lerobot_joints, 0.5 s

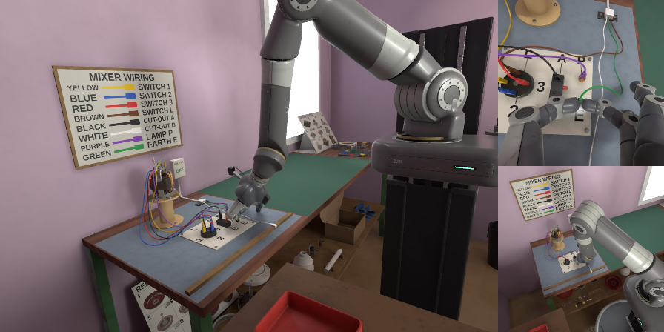R joints 38 49 -24 127 19 -25 115, 251 -501 31, -1 -58 -82, -99 -11 9, 3, tips 0 -15 158, 30 94 176, 0 12 160, -30 94 176. Torso joints 791. Base. Camera 865 135 424, -71 -66 -25, -67 74 -7
{"j1.pos": 37.5, "j2.pos": 48.8, "j3.pos": -24.0, "j4.pos": 127.4, "j5.pos": 19.4, "j6.pos": -25.1, "j7.pos": 115.5, "grip.pos": 2, "thumb_x.pos": 0.0, "thumb_y.pos": -14.7, "thumb_z.pos": 157.9, "index_x.pos": 30.3, "index_y.pos": 94.4, "index_z.pos": 175.9, "middle_x.pos": 0.0, "middle_y.pos": 11.6, "middle_z.pos": 160.2, "ring_x.pos": -30.3, "ring_y.pos": 94.5, "ring_z.pos": 176.0, "t1.pos": 790.7, "forward.pos": 0.0, "left.pos": 0.0, "turn_left.pos": 0.0}

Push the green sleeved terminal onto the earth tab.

{"j1.pos": 53.8, "j2.pos": 44.2, "j3.pos": -13.2, "j4.pos": 115.4, "j5.pos": 2.0, "j6.pos": 10.7, "j7.pos": 103.6, "grip.pos": 0, "thumb_x.pos": 0.0, "thumb_y.pos": -7.5, "thumb_z.pos": 153.5, "index_x.pos": 30.3, "index_y.pos": 94.5, "index_z.pos": 175.9, "middle_x.pos": 0.0, "middle_y.pos": 0.7, "middle_z.pos": 154.3, "ring_x.pos": -30.3, "ring_y.pos": 94.1, "ring_z.pos": 176.2, "t1.pos": 790.6, "forward.pos": 0.2, "left.pos": -0.1, "turn_left.pos": 0.0}
